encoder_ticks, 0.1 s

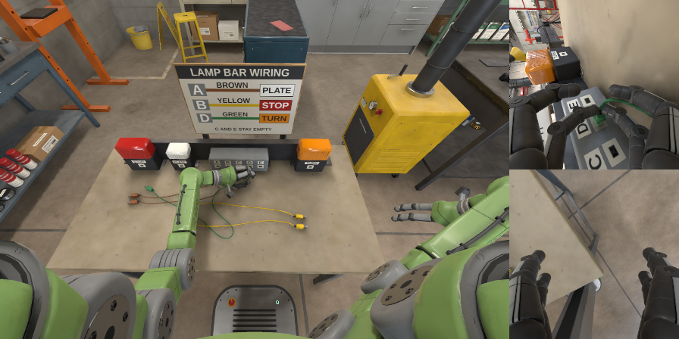R joints 57 -26 88 55 70 -152 132, 313 -512 986, 12 2 -99, -54 -84 -8, 126, tips 18 -74 147, 18 74 147, -18 74 147, -18 -74 147. L joints 4 2 24 62 90 -86 -67, 577 13 872, 34 -84 -42, -3 44 -90, 32, tips 18 24 131, 18 -24 131, -18 0 140, -18 17 144. Torso joints 743. Base. Head 0 54. Camera 101 -1 1580, 58 0 -81, 0 -100 0
2701,1753,3046,2676,2848,320,3547,126,18,-74,147,18,74,147,-18,74,147,-18,-74,147,2091,2066,2321,2757,3067,1066,1286,32,18,24,131,18,-24,131,-18,0,140,-18,17,144,743,0,0,2048,2048,2666

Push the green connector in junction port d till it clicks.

2699,1755,3044,2674,2846,321,3548,126,18,-74,147,18,74,147,-18,74,147,-18,-74,147,2089,2089,2314,2739,3067,1073,1280,32,18,24,131,18,-24,131,-18,13,133,-18,2,138,743,0,0,2048,2047,2666
